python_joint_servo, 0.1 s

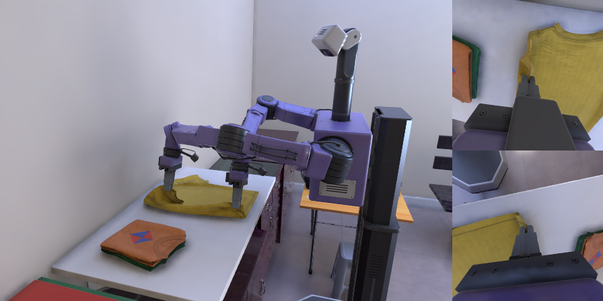R joints 104 6 73 101 83 64 -106, 381 139 55, 0 32 -95, 0 95 32, 3. L joints 104 14 66 58 -49 -97 68, 650 139 90, 11 16 -98, -2 -99 -16, 3. Torso joints 669. Base. Camera 99 1202 610, 28 -91 -30, -96 -29 0
right.servo_j([1.812, 0.108, 1.278, 1.755, 1.456, 1.110, -1.850])
right.gripper.move(0.003)
left.servo_j([1.808, 0.251, 1.148, 1.009, -0.855, -1.702, 1.194])
left.gripper.move(0.003)
torso.move(0.669)
base.move(0.000, 0.000, 0.000)

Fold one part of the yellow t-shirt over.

right.servo_j([1.769, 0.227, 1.283, 1.856, 1.416, 0.994, -1.811])
right.gripper.move(0.002)
left.servo_j([1.803, 0.159, 1.130, 0.981, -0.893, -1.697, 1.306])
left.gripper.move(0.001)
